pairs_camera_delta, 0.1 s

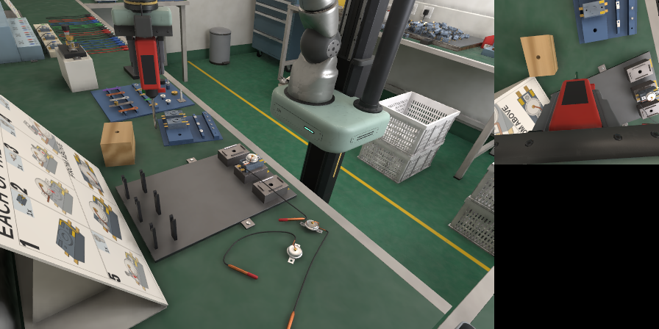R -217 -213 680, -7 80 60, 96 -10 25, 42. Base. Camera 503, 8 -80 -60

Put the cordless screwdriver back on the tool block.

position x=-53 y=-10 z=+3 rotation rx=-0.1 ry=-0.2 rz=+0.2 grip=-22
